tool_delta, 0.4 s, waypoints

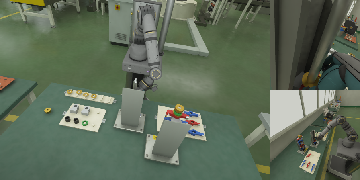R 45 598 535, -1 88 -47, -100 -2 -1, 20, tips 13 17 105, 12 62 105, 5 36 58. Base. Camera 721, 7 66 75, 100 -10 0

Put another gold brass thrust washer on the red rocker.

R499500502500500500502t500498500i500502500m500500500 B500500500
